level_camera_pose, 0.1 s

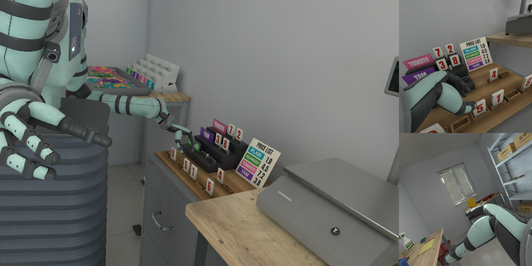R -105 138 298, 94 23 -25, -22 -16 -96, 81, tips 13 -10 103, 18 89 104, 3 90 105. L 8 473 1110, 28 84 -46, -87 2 -50, 20, tips 13 -23 104, 17 -56 105, 3 -56 105. Base. Camera 1276, 4 34 94, 99 -11 0
R474534324594523475478484404081t500500500i500500500m500500500 L502618528528584454413502450020t500500500i500500500m500500500 B500500500

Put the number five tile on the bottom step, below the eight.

L501620527528584453414501450020i500501500
